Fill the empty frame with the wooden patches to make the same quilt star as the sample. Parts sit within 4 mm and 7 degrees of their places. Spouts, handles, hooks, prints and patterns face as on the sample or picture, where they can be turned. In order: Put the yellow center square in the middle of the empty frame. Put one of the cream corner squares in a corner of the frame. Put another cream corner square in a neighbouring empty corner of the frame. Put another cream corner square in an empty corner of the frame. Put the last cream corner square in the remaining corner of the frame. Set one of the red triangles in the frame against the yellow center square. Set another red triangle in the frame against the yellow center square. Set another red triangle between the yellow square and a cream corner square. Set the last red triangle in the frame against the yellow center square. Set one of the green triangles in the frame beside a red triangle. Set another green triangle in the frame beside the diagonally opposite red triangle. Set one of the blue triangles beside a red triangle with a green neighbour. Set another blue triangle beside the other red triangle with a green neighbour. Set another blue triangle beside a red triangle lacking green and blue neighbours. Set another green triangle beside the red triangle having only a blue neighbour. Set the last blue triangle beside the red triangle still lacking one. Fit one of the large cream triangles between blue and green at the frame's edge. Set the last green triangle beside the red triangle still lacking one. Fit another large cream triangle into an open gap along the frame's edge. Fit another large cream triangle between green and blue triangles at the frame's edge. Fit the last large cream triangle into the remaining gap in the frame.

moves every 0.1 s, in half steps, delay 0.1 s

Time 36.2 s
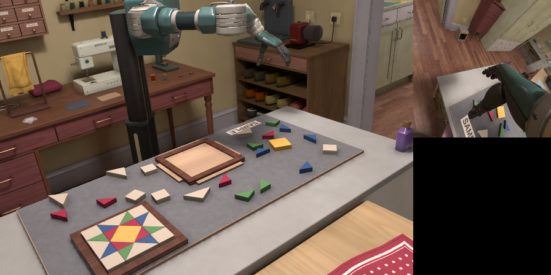C525 R556607643501600500597499476096t515488623i521606624m504606625r487607622l472604602e512548569

R498498504e498496500
Re498490500
hold
Re500490500
hold
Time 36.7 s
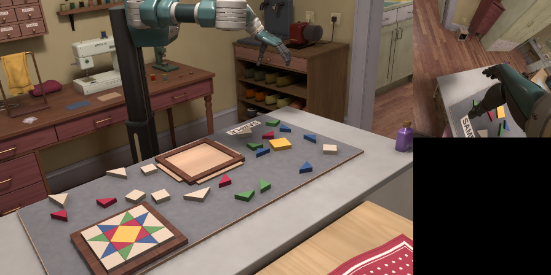C525 R556606643501600500597499476096t515488623i521606624m504606625r487607622l472604602e512545569

hold
hold
hold
hold
R498500504502500502500
R495504507503500504500
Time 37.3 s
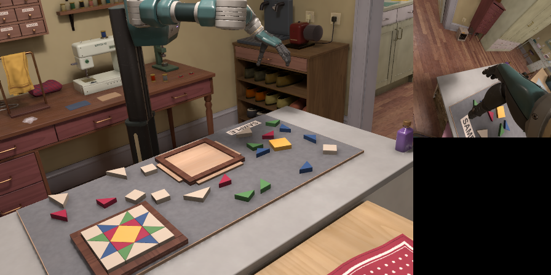C525 R556606643501600500597499476096t515488623i521606624m504606625r487607622l472604602e512544569

R490508513507498507500
R483512520511498511500
R479516526516498516500e497510496
R474520533522498521500e497510496
R469520538525498525500e495516493
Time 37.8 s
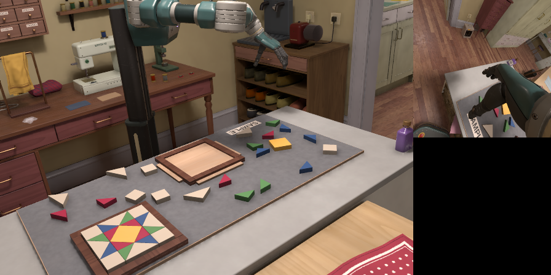C525 R553609646492599507597509478096t515488623i521606624m504606625r487607622l472604602e511546568

R464518546531498528500e495522495
R461512554536500531500e493524493
R458506559542500532500e491524491
R460496563546502534500e489526489
R463484568552506535500e487532488
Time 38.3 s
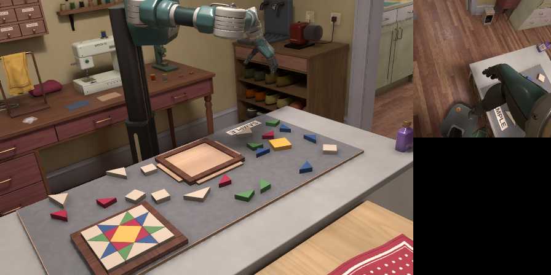C525 R543613659467588534591539486096t515488623i521606624m504606625r487607622l472604602e510551567

R469472571558510538500e487538492
R477458570562514538500e485536490
R492444565566520537500e483534488
R509432558568526537500e481536488
R529422544570532537500e479542489
